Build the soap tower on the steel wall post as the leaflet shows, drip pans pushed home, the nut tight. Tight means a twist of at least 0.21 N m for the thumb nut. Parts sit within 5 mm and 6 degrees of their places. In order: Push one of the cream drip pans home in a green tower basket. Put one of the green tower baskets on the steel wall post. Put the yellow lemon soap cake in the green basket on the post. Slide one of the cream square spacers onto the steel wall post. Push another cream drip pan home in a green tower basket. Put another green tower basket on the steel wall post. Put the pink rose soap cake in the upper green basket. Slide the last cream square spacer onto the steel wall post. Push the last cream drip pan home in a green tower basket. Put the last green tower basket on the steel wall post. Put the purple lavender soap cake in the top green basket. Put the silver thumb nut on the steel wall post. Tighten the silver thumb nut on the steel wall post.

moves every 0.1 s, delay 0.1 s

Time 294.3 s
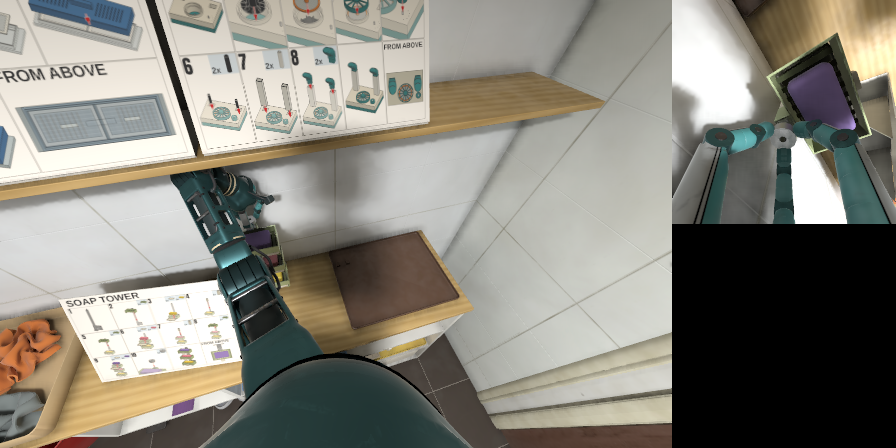C549 R436637373497599512430506429025t500478652i519511652m483510653e460606304 E501549

R501500500498499502500i488491494m512490494
Ri488491494m512490493
Ri488491494m512490493
Ri488491494m512490493
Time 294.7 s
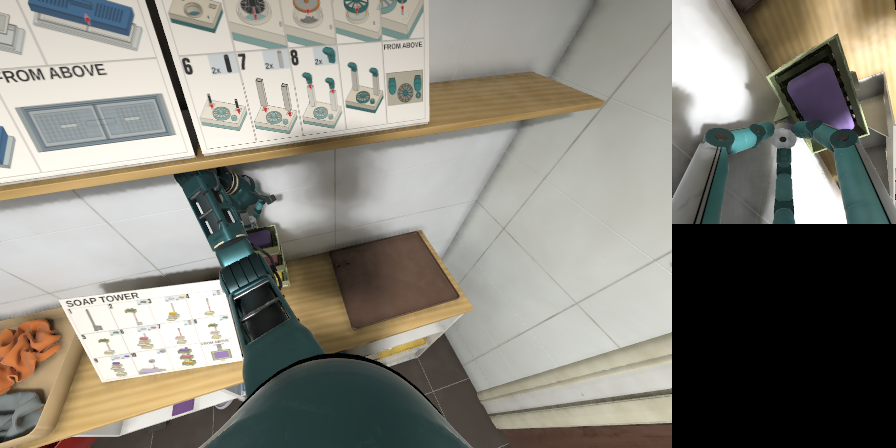C549 R436637373495599510431504428025t500478652i519511652m483510653e461606304 E501549

Ri488491494m512490493
Ri488491494m512490493
R500501500i488491494m512490493
R500502500i488491494m512490493
R500504500i488491494m512490493
R500505500i488491494m512490493
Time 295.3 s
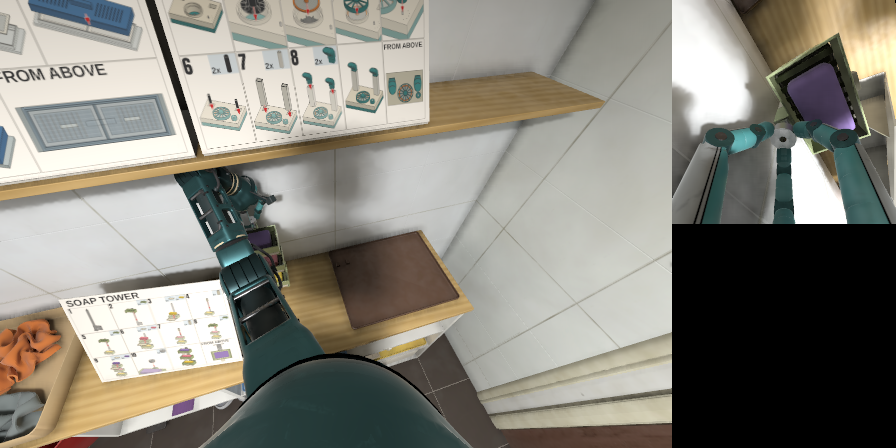C549 R436638373495599510431504428025t500478652i519511652m483510653e461606304 E501549

R501506500i488491494m512490493
R501505500i488491494m512490494
R501503500i488491494m512490493
R501501500i489491494m512490493
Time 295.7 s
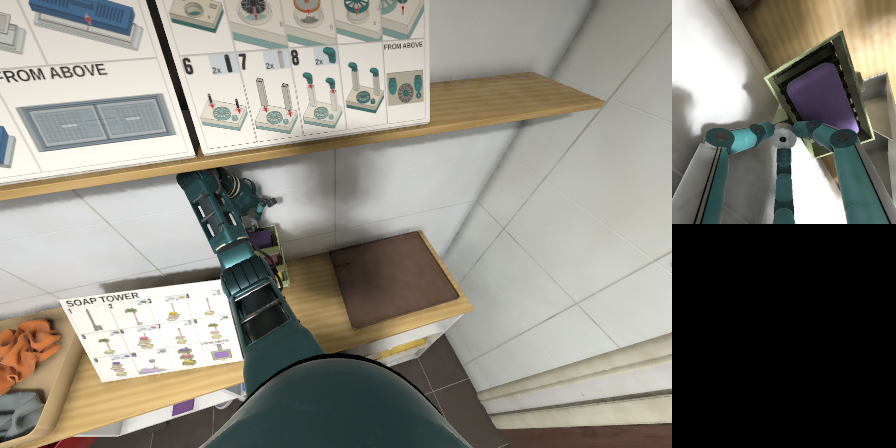C549 R436640373495599510431504428025t500478652i518511652m483510653e461607304 E501549

Ri488491494m512490493
Ri488491494m512490493
Ri489491494m512490493
Rt500506497i492494496m508493496
Rt500502499i498499499m502498499
Rt500499500i501500500m499500500
R501501500t500499500i501501500m499501500
Rt500498500i502501500m499501500
Rt500497500i502501500m499501500
